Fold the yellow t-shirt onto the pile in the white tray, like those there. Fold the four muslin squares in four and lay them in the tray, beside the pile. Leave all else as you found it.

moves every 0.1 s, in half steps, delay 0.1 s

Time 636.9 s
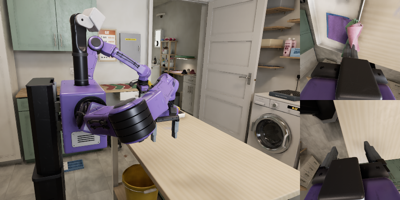C515 R514591441500600499592500540085e488543362 L486592589491597522539524411004e416500570

L528496436
L528496436
L527498435
L525498441
L522500448
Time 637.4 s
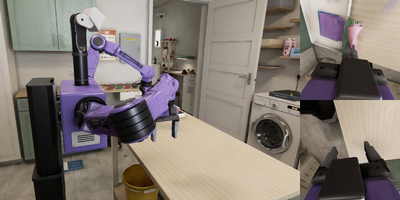C515 R514591442500600499592500540085e488543362 L491592577490597523539525411004e422498564

L518500460
L513500468e513500492
hold
L503500491
hold
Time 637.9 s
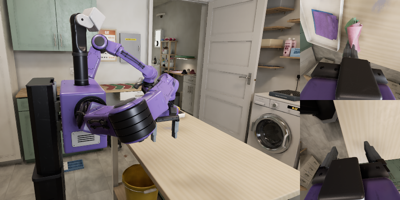C515 R514591441500600500592500540085e488543362 L494592569490597523539524411004e426498560

hold
hold
hold
hold
hold
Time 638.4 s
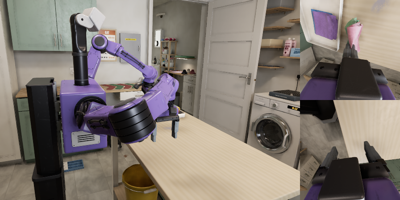C515 R514591442500600500592500540085e488543362 L494592569490597522539524411004e426498560

hold
hold
hold
hold
hold
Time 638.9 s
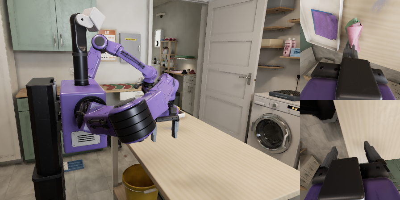C515 R514591442500600500592500540085e488543362 L494592569490597522539524411004e426498560

hold
hold
hold
hold
hold
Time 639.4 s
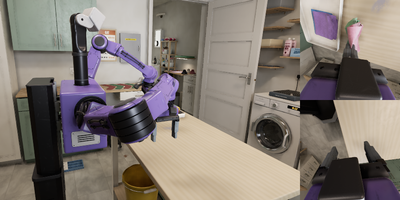C515 R514591442500600500592500540085e488543362 L494592569490597522539524411004e426498560

L497494509
L490490522
L483484538502500501500
L476480553
L472478562
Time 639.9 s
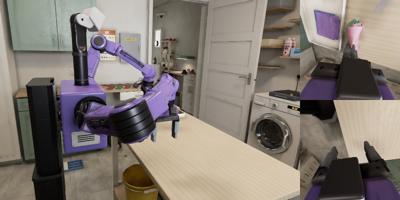C515 R514591441500600500592500540085e488543362 L493590573490597523539525411004e424498561

L471478566
L470482568502500501500e463506528
L470484568e465508528
L470486568504500501500e468508527
L470486568
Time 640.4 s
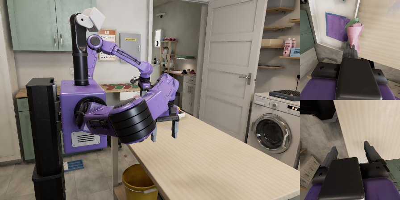C515 R514591442500600500592500540085e488543362 L486586588490597523539525411004e415499567

L468488567503500503500e469510528
L468490567503500503500e459530558
L470490570e449552586
L470492570504500501500e445570599
L469494572506500502500e446578596
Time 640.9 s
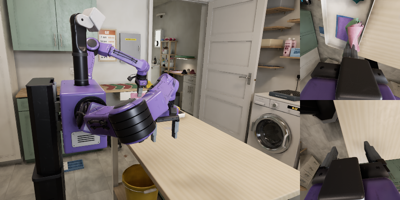C515 R514591441500600500592500540085e488543362 L480584601489596525538527412004e406506580

L469496572e450582584
L470494570e456582574
L470494570504500501500e460580562
L470496570506500502500e465576553
L470498570e470572545
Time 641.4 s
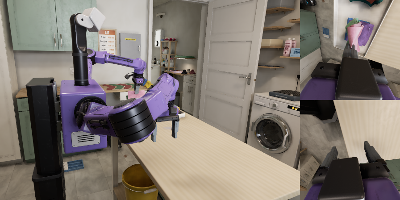C515 R514591442500600500592500540085e488543362 L475583614489596526538529412004e399519593

L470498570506498502500e473566535
L468498569505498504500e478560528
L468500569507500504500e481554523
L468502567507500504500e482552521
L470504568508500503500e485554520
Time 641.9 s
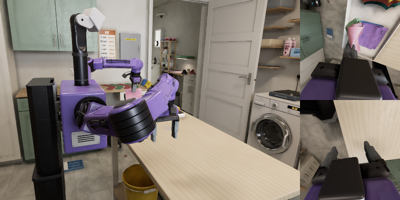C515 R514591442500600500592500540085e488543362 L469583628487595529538532413004e393532600

L470504568508500503500e485554518
L470506570508500503500e488556517
L470506570509500505500e491552514
L470508568509500505500e494552513
L470512568511500506500e494550511
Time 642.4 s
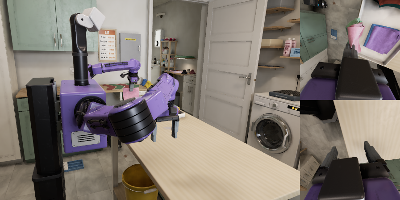C515 R514591442500600500592500540085e488543362 L462584643485593534537537415004e390545604

L471518566511500504500e493546508
L470526564513500505500e491548508
L474536559513500505500e492546506
L477546549514500507500
L485556533514500507500
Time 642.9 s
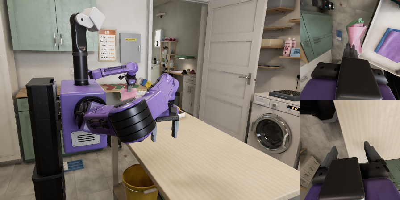C515 R514591442500600500592500540085e488543362 L457589655483590540536544418004e389553606

L493562514515500505500
L501568498513500505500
L508566484511500504500
L515558469509500503500
L519548456508500503500
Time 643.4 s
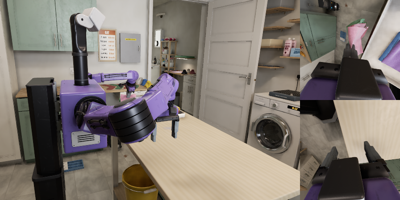C515 R514591442500600499592500540085e488543362 L457602656479585549534553422004e388558606

L524536443508500503500
L526526437
L529518434504500501500
L529514434
L528508438502500501500
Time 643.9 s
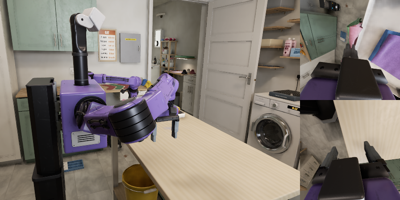C515 R514591442500600499592500540085e488543362 L462608644478582552533557425004e391554606

L523506445
L519502456502500501500
L514502467
L509500480e513494500
hold
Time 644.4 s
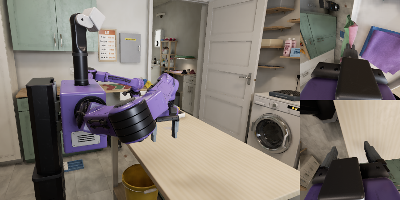C515 R514591442500600499592500540085e488543362 L466609635477582553533558425004e396550606

hold
hold
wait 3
L503498491
L506498481
L514498467
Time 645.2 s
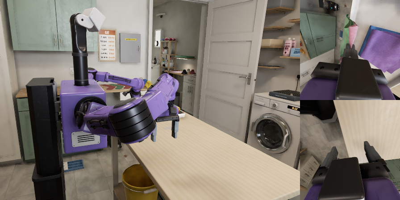C515 R514591442500600499592500540085e488543362 L466609635477582553533557425004e396550606

L517498457499500502500
L519498450
L520498448
L521498446
L523500446
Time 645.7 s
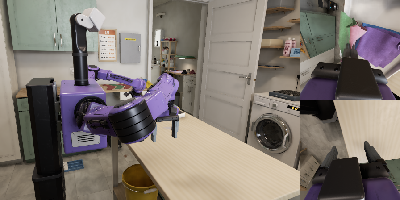C515 R514591442500600499592500540085e488543362 L469608627477582553533558425004e401545606

L523500446e536476493
L523502446
L523502446498500499500
L522502448
L521506452496502499500
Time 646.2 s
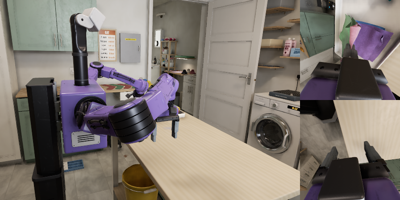C515 R514591442500600499592500540085e488543362 L474609615477582553533557425004e410538604

L519508458494502498500
L514510467
L510508476496500499500
hold
L503502492
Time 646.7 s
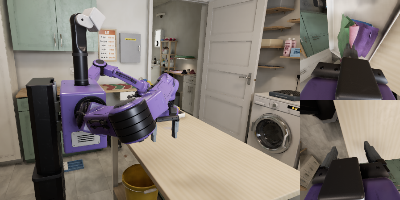C515 R514591442500600499592500540085e488543362 L477610608478583550532555423004e414536602

hold
hold
L500500500
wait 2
L501502498499500497500
L502508494
L504514489495500496500
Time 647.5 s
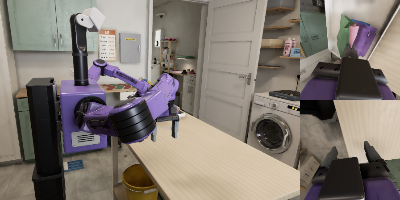C515 R514591442500600500592500540085e488543362 L478611607478584550533554423004e414536602

L506522483493500496500
L510526478489498494500
L508528477486498493500e497520508
L508528477482500492500e488526511
L507530479476500490500
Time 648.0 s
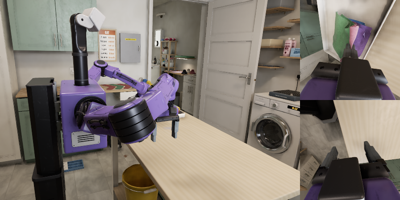C515 R514591442500600500592500540085e488543362 L479615603481588544535548420004e414539603

L506526481474500489500
L507520486475500487500
L504514489478500490500
L503510492482500492500
L501506496487500494500
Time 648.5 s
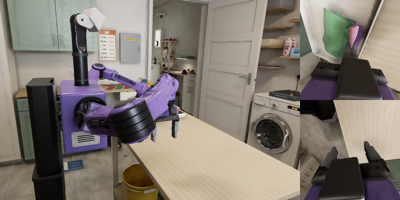C515 R514591442500600500592500540085e488543362 L480619600487594531538533414004e410543605

hold
hold
hold
L501498498504500501500
L501498498511500506500
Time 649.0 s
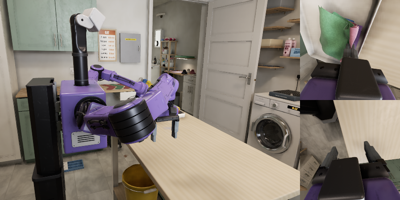C515 R514591442500600500592500540085e488543362 L480620600490596525539528412004e408545606

L501498498520500509500
L500498500527500514500
L500498500531500515500e556470483
L500498500533500515500
L500498500533500514500
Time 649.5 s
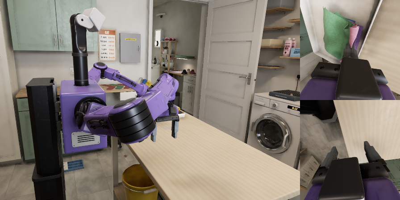C515 R514591442500600499592500540085e488543362 L480620600483590540536543418004e417539603

L500498500533500514500
L500498500535502514500
L501498498535500516500
L501498498535500516500e573478460
L500498500533500515500
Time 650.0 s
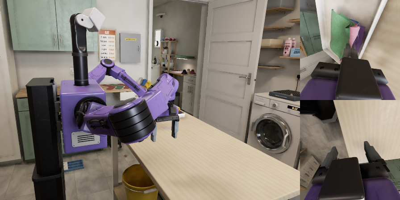C515 R514591442500600499592500540085e488543362 L480620600474576560531565430004e431533596

L500498500531500515500
L500496500528500512500
L498498499522500510500
L501498498516500508500
L500498500
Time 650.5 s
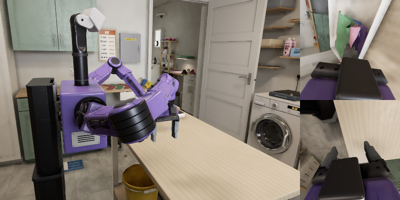C515 R514591442500600499592500540085e488543362 L480619600468562572525579443004e441531589

L500498500506500502500
hold
hold
hold
L499498504
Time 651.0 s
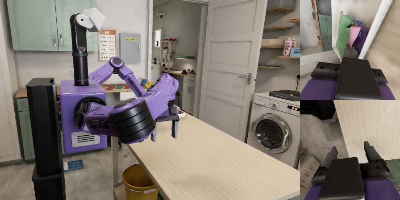C515 R514591442500600499592500540085e488543362 L480619600467558575523582447004e444530587

L498496506502500501515
L495492509502500501512
L495490509500500500514
L496490507
L499492504496500499500e485502512
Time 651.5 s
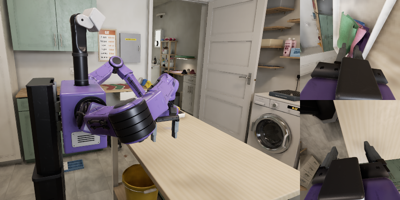C515 R514591442500600500592500540085e488543362 L480618601467558575523582447026e442530588

L503496492494500498500
L509496480491500495500
L514496467486500493500
L518494460482500492500
L518488460476500490500
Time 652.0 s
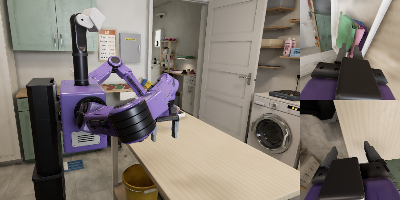C515 R514591442500600500592500540085e488543362 L481617597469564571526577442026e440529589

L517480463474500489504e468498519
L511478474476500490500
L508478484478500490506
L506474489476500490500
L505468491472500488507
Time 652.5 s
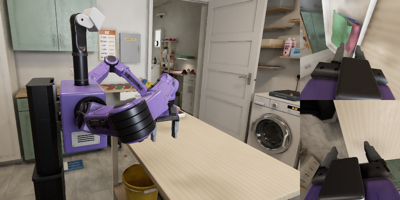C515 R514591442500600500592500540085e488543362 L484613592474577559531564430036e433529593

L507462492468500487500
L506460496467500485507
L507460498465500484500e432520532
L508458501465500484511e435524530
L509454505465500486500e440526526
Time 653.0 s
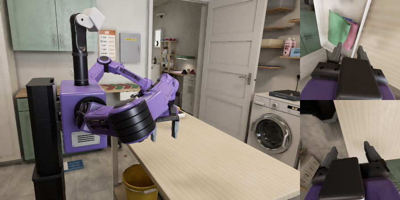C515 R514591441500600500592500540085e488543362 L485606591482589542536546418061e423530598

L508450509467500486512
L509448516467500486500
L510446520467500485508
L511448523468500487500
L509454524472500488504
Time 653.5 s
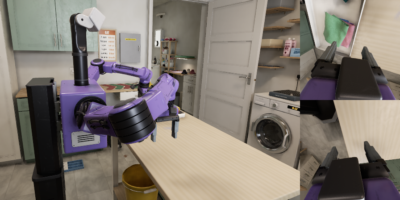C515 R514591442500600500592500540085e488543362 L487596593492598520539521410081e411535602

L507464522480500491500
L507472517486500493500
L504482512491500495500
hold
L499496502498500499500
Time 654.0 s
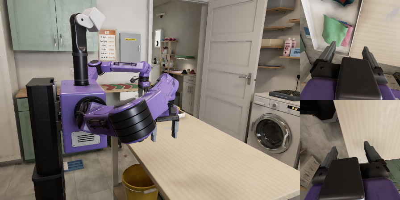C515 R514591442500600500592500540085e488543362 L488589597497600507540508408085e407537603

hold
hold
hold
L496512501504504501493
L491526501508508503478
L486544504513512505500
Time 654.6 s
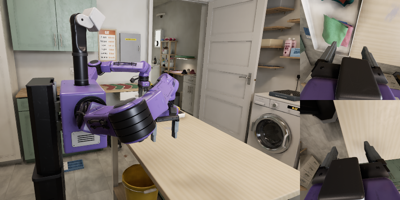C515 R514591442500600500592500540085e488543362 L488590597497600508539508408066e407537603

L481556506519516506485e495524509
L478562507523520508500
L476564509523522508493
L475566511521520507500
L475568512519518506495
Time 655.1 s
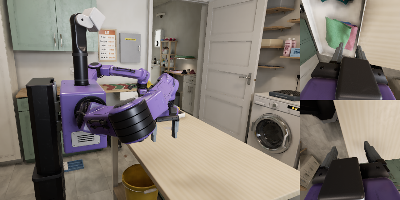C515 R514591442500600500592500540085e488543362 L484602598494597523525523406042e405542605

L476564515517514506500
L476558515516512503500
L480546514512510502500
L485534512508508501500
L491520508
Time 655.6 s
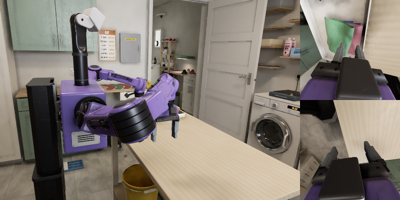C515 R514591442500600500592500540085e488543362 L479613601494594533517533407037e403546606

L495510502502502501497
L497504501
hold
hold
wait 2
L499510504
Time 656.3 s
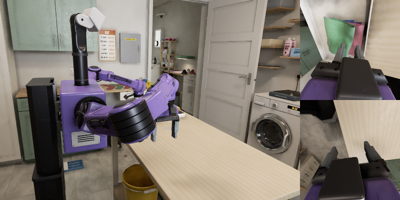C515 R514591442500600500592500540085e488543362 L479615602494594533516534407034e403547606

L500520506
L497530509
L497532509
L496534511e499520504
L497532509
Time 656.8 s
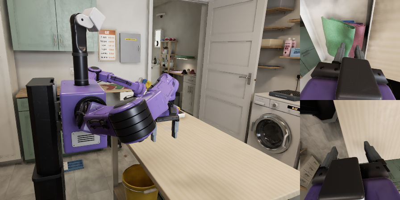C515 R514591442500600500592500540085e488543362 L478620603494594533516534407034e403549607

L497522508
hold
hold
hold
L500500500503502499494
L500502500503502499488
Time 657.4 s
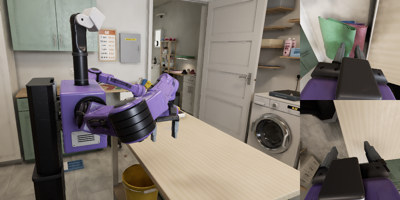C515 R514591442500600500592500540085e488543362 L478623604494594534516534407034e403551607

L499502502
L500502506500500500494
L499502508
L499502510
L497500508
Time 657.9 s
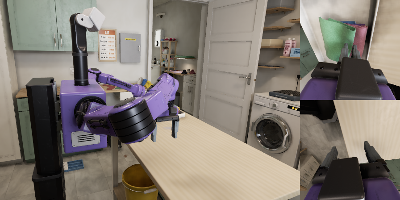C515 R514591442500600500592500540085e488543362 L478623605495594534515535407016e402551607

L497500508500500500492
L498498506500500500492
L500498506500500500495
L500496506
L500494506
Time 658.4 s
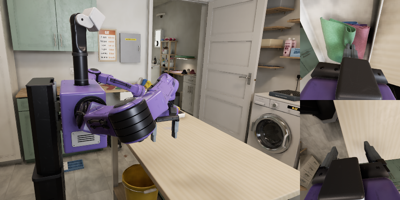C515 R514591442500600500592500540085e488543362 L478623607495594534515535407002e401551607

L498496506
hold
hold
hold
hold
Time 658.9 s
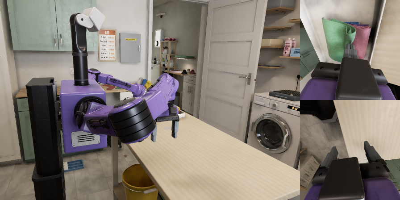C515 R514591442500600500592500540085e488543362 L477623607495594534515534407002e401552607

L499490502498498499500
L499480502496498499500
L499472502492496499500
L499470502492496499500
L499468504492494499500
L499470504492496499500
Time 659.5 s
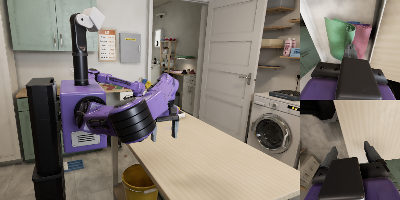C515 R514591442500600500592500540085e488543362 L477619608495595531517531407002e400551607

L499478502
L500488500496498499500
L500496500
L500498500
hold
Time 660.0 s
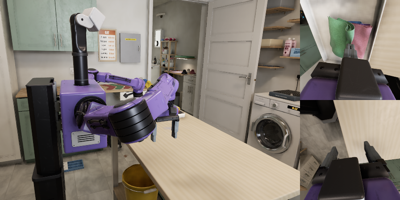C515 R514591442500600500592500540085e488543362 L477615608495596527519528406002e398551607

hold
L499486504496498501500
L497474508492496499500
L496464511490492499500
L496460511488492498500
L496460511488492498500
